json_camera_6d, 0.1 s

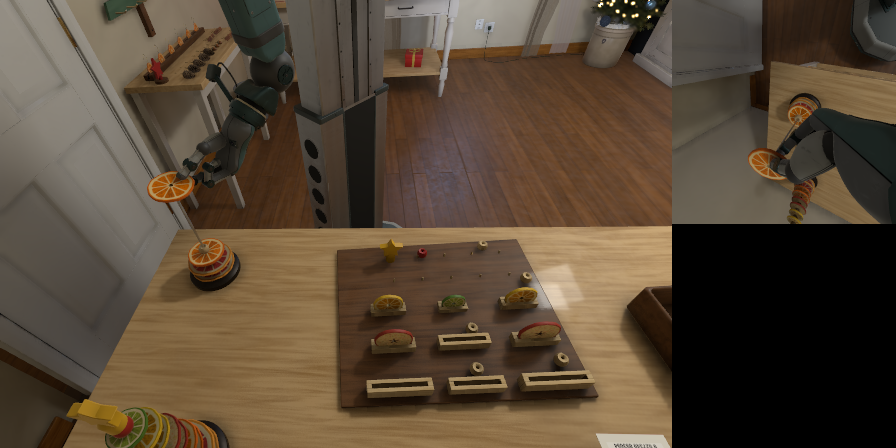R -253 -77 571, -63 60 -50, -1 63 77, 0, tips 16 38 123, 17 53 125, 6 45 62. Base. Camera 564, -7 -70 -71
{"arm": {"position": [-0.253, -0.077, 0.571], "rotation": [-0.775, -0.496, 0.391, -0.014, 0.632, 0.775], "gripper": 0.000, "thumb": [0.016, 0.038, 0.123], "index": [0.017, 0.053, 0.125], "middle": [0.006, 0.045, 0.062]}, "base": [0.000, 0.000, 0.000]}

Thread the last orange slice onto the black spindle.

{"arm": {"position": [-0.253, -0.078, 0.571], "rotation": [-0.771, -0.501, 0.393, -0.017, 0.633, 0.774], "gripper": 0.000, "thumb": [0.018, 0.046, 0.120], "index": [0.018, 0.044, 0.121], "middle": [0.006, 0.045, 0.062]}, "base": [0.000, 0.000, 0.000]}
